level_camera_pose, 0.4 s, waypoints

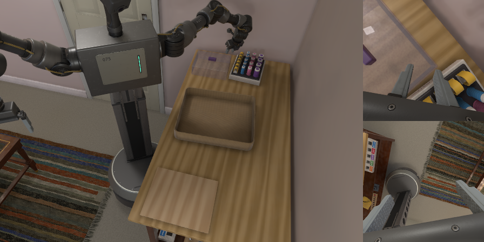R -589 723 575, 0 100 0, -96 0 -29, 110. L 344 1064 1583, -16 90 40, 93 0 38, 36. Base. Camera 1194, 0 75 66, 100 -1 0
R353681394500600500404500471110 L586766646484590540593500538036 B500500500

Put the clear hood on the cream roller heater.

L571766643471592526567500574036
